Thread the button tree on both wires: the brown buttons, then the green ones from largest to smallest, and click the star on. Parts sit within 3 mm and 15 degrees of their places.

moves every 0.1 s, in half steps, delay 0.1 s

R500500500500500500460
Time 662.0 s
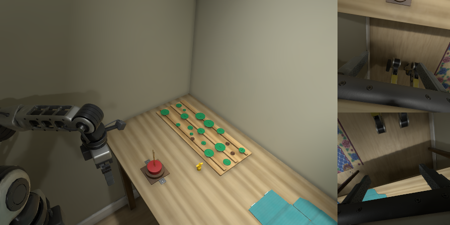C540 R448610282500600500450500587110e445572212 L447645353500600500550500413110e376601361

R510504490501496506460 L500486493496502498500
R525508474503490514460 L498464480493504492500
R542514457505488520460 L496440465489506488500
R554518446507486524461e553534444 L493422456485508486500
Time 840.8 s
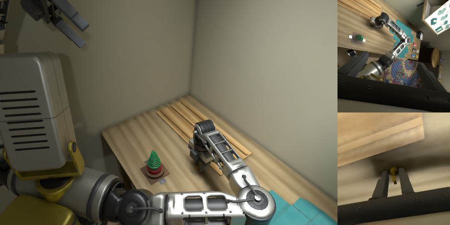C540 R530684382500600500551500414024e552629313 L450545372568570480541441431110e376568378

hold
hold
R500490500
R500468500
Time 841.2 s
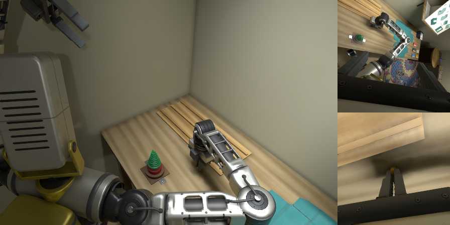C540 R530684382500600500551500414006e552629313 L450545372568570480541441431110e376568378

R491444500500488500500
R474430499500468500500
R460428498500450500500e495464515
R448434497500436500500e493460520
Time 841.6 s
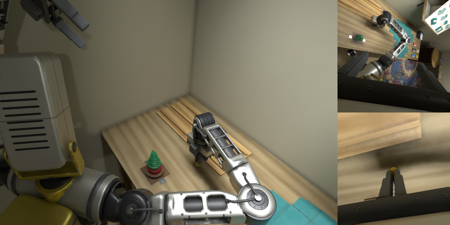C540 R528674382500600500560500420006e551626314 L450545372568570480541441431110e376568378

R443440498500430500500
R442446496498428501500
R447450496498428501500
R448452497500428500500
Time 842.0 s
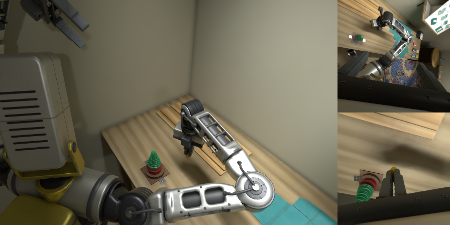C540 R516660381500600500591500459006e550619319 L450545372568570480541441431110e376568378

R446452498500428500500
R443452498500428500500
R438458496498430501500e483462531
R431470496498436501500e479460535
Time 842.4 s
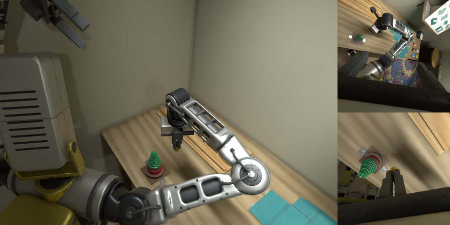C540 R505650381501600500599499512006e547612326 L450545372568570480541441431110e376568378

R432484497501446502500e480470537
R436496497501458502500e482478533
R450504497498472501500e485482530
R462508498498484501500e488486523
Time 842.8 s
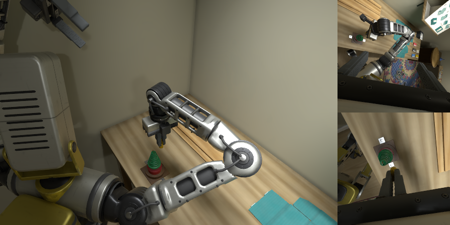C540 R490645380500600500586500551006e543605333 L450545372568570480541441431110e376568378

R475506500
hold
hold
hold
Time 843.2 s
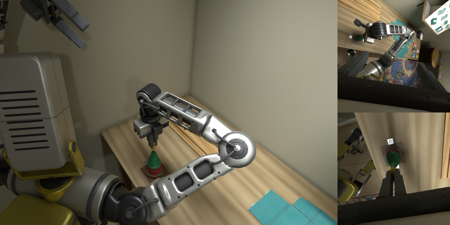C540 R484646380500600499582500557006e541603337 L450545372568570480541441431110e376568378

R500508500
R500516500
R502518499
R502516499
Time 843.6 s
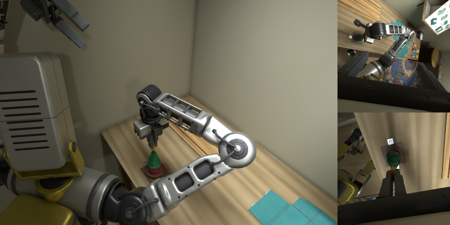C540 R484648380500600499582500557006e541603337 L450545372568570480541441431110e376568378

R500514500
R500514500502498499500
R500512500
R500510500500500500500
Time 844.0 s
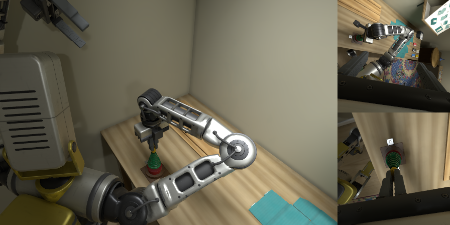C540 R485651380500600500582500557006e542605337 L450545372568570480541441431110e376568378

hold
hold
R500508500
R500512500
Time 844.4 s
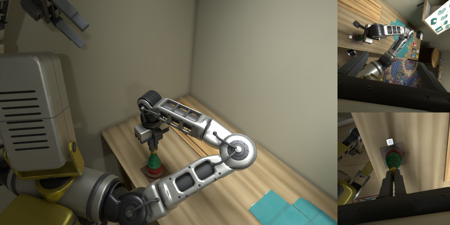C540 R485653380500600500582500557006e542605337 L450545372568570480541441431110e376568378

R500518500
R500522500
R500528500
R502530499
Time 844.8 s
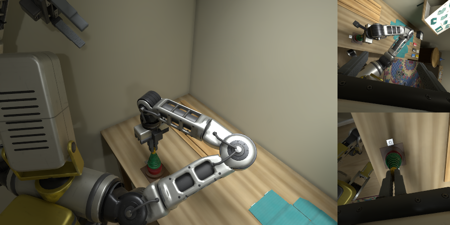C540 R484653380500600501582499557006e542605337 L450545372568570480541441431110e376568378

R502530499
hold
R502522499
R502512499
R502506499
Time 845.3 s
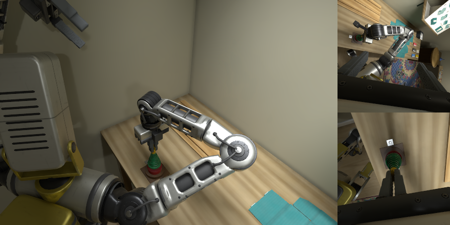C540 R484653380500600501582500557006e542606337 L450545372568570480541441431110e376568378

R502498499
R500494500
R500492500
R500492500
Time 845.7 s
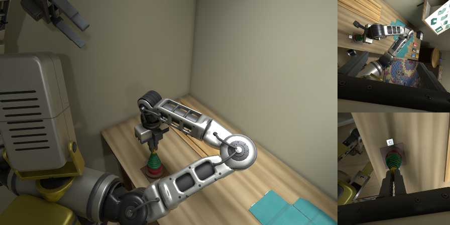C540 R484653380500600500582500557006e542606337 L450545372568570480541441431110e376568378

hold
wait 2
R500502500
R500506500
R500508500
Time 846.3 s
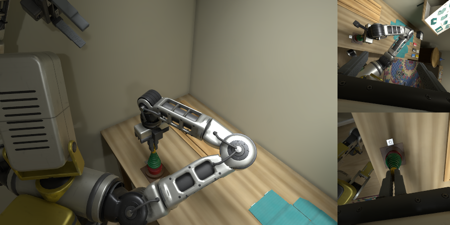C540 R484652380500600500582500557006e542605337 L450545372568570480541441431110e376568378

hold
hold
hold
R502502499500500500528
hold
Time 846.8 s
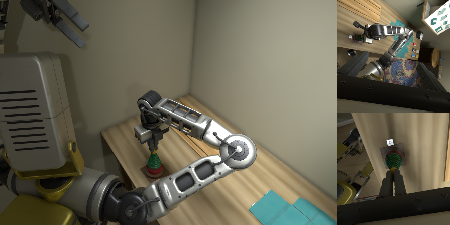C540 R484653380500600500582500557006e542606338 L450545372568570480541441431110e376568378

hold
hold
hold
hold
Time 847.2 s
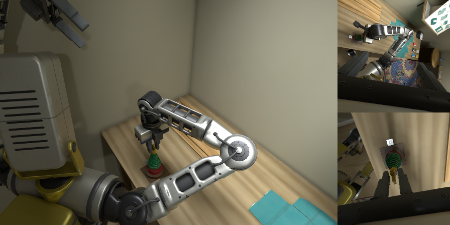C540 R485653380500600500582500557033e543606337 L450545372568570480541441431110e376568378

hold
hold
R500488500
R500462500
R501438502e487472494
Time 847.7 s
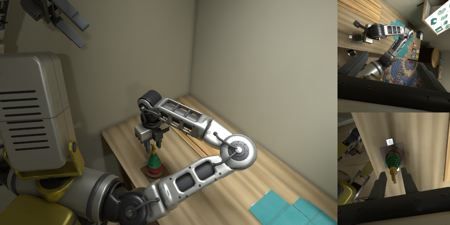C540 R485651380500600500582500557034e542606337 L450545372568570480541441431110e376568378

R502422503e483466494
R516426516
R542444541
R557468555
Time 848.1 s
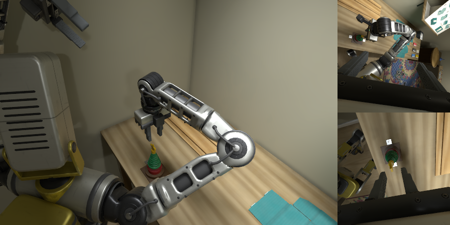C540 R487636382500600500582500557034e540600336 L450545372568570480541441431110e376568378

R558486557
R552494551
R545496543
R536498535
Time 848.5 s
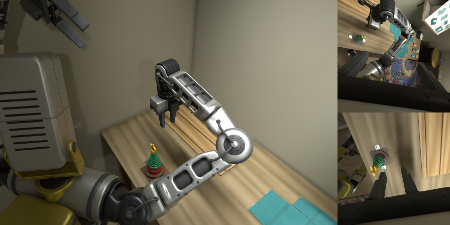C540 R499632394500600500582500557034e540602339 L450545372568570480541441431110e376568378

R527498526e493492504
R517500518e493488500
hold
hold
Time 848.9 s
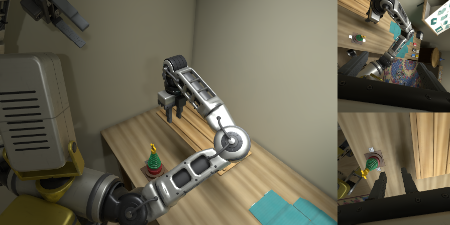C540 R504632399500600500582500557034e539601341 L450545372568570480541441431110e376568378

R500500500
hold
hold
hold
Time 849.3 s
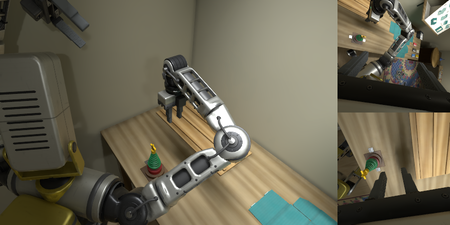C540 R504632399500600500582500557034e539601340 L450545372568570480541441431110e376568378

hold
hold
hold
hold
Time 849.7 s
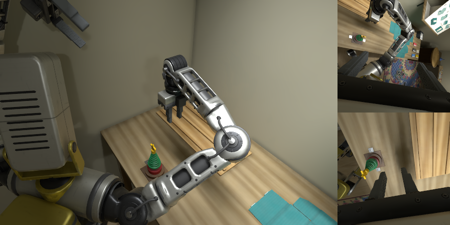C540 R504632399500600500582500557034e539601340 L450545372568570480541441431110e376568378

done
